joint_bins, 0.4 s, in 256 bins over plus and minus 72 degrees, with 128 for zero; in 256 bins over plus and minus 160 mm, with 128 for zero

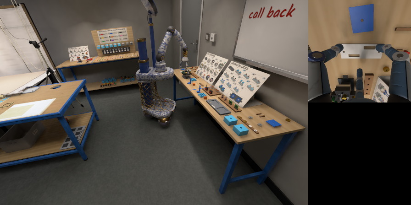R joints -49 27 -11 119 9 34 39, 362 258 779, 0 1 -100, 99 -10 0, 89, tips 0 -53 147, 45 26 147, -45 26 146. Torso joints 430. Base. Camera 429 -1674 1392, -25 81 -53, 97 24 -9

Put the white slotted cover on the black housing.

133 137 132 126 131 121 124 154 128 129 128 126 128 128 130 126 128 128 128 128 128
